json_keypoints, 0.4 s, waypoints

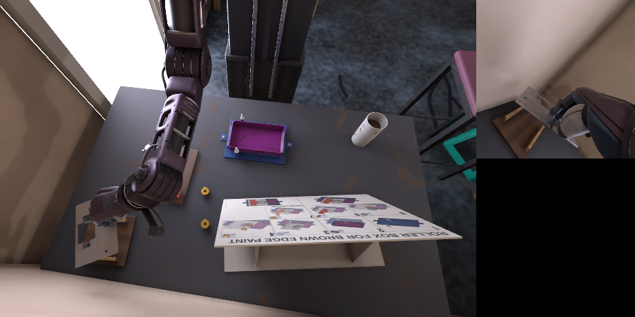R 519 -289 158, 10 -28 -95, 30 -91 30, 0, tips 12 37 103, 20 45 105, 6 46 106, -8 35 47, -18 35 42. Base. Camera 579 5 694, -41 -7 -91, -13 99 -1
{"arm": {"points": [507.5, -254.9, 272.9, 516.3, -279.8, 155.4, 522.2, -297.9, 161.4], "thumb": [11.7, 36.7, 103.2], "index": [20.0, 45.2, 105.2], "middle": [5.7, 46.0, 106.3], "ring": [-8.1, 35.4, 46.9], "little": [-18.4, 35.3, 42.4]}, "base": [0.0, 0.0, 0.000]}

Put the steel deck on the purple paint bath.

{"arm": {"points": [476.7, -233.0, 275.2, 491.0, -258.3, 158.4, 500.2, -274.8, 164.8], "thumb": [20.7, 72.7, 79.2], "index": [14.1, 22.4, 92.3], "middle": [2.7, 19.0, 85.3], "ring": [-9.1, 36.4, 46.8], "little": [-17.9, 34.4, 43.3]}, "base": [0.3, 0.1, 0.000]}
